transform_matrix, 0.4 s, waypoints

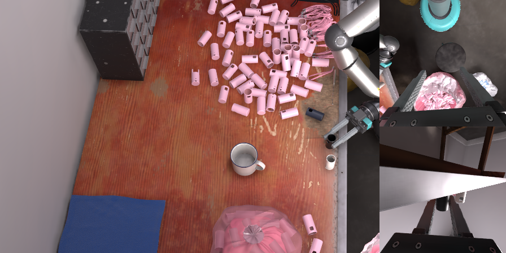R 417 -404 38, 68 -73 -6, 74 68 -1, 28. L 339 -8 231, 0 0 -100, 0 100 0, 80. Camera 1262 -553 1720, -45 -17 -88, -13 98 -12
right matrix: -0.050 0.735 0.676 0.417 0.036 0.678 -0.734 -0.404 -0.998 -0.013 -0.061 0.038; gripper: 0.028
left matrix: -1.000 0.000 0.000 0.339 0.000 1.000 -0.001 -0.008 0.000 -0.001 -1.000 0.231; gripper: 0.080

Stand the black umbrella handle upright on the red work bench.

right matrix: -0.060 0.737 0.673 0.417 0.048 0.676 -0.735 -0.404 -0.997 -0.012 -0.076 0.036; gripper: 0.045
left matrix: -1.000 0.000 0.000 0.339 0.000 1.000 0.000 -0.008 0.000 0.000 -1.000 0.231
